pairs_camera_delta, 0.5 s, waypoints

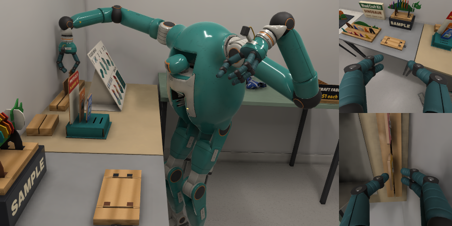R -532 -229 1570, -8 93 37, -100 -5 -8, 25, tips 0 -23 146, 12 19 146, -12 20 147. L 172 -110 879, -72 68 -10, -39 -29 87, 53, tips 0 36 145, 12 -34 147, -12 -34 146. Base. Camera 528, 7 -93 -37

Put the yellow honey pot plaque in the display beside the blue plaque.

R: position x=-3 y=+17 z=+7 rotation rx=+0.0 ry=+0.0 rz=+0.0 grip=-1 thumb thumb_x=+0 thumb_y=+0 thumb_z=+0 index index_x=+0 index_y=+0 index_z=+0 middle middle_x=+0 middle_y=-1 middle_z=+0 | L: position x=+0 y=+0 z=-1 rotation rx=-0.2 ry=+0.6 rz=-0.2 grip=+1 thumb thumb_x=+0 thumb_y=+0 thumb_z=+0 index index_x=+0 index_y=+0 index_z=+0 middle middle_x=+0 middle_y=+0 middle_z=+0 | base forward=+0 left=+1 turn_left=+0.0
